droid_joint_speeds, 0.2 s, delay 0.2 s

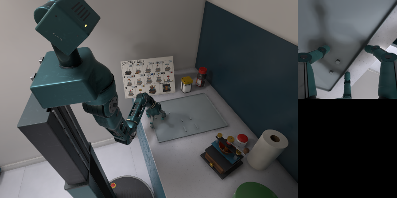R joints -58 10 96 -32 -82 -128, 338 301 20, -1 -1 -100, -100 -5 1, 101, tips 0 -59 152, 51 29 153, -51 29 152. Torso joints 810. Base. Camera 181 -501 991, 11 72 -68, 98 -19 -4

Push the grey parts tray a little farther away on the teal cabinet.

[-0.03, 0.01, 0.25, 0.00, -0.23, -0.11, 0.32, 0.000, 0.000, 0.000, 0.000, 0.000, 0.000, -0.002, 0.001, 0.005, 0.000, 0.000, 0.000, 0.00]
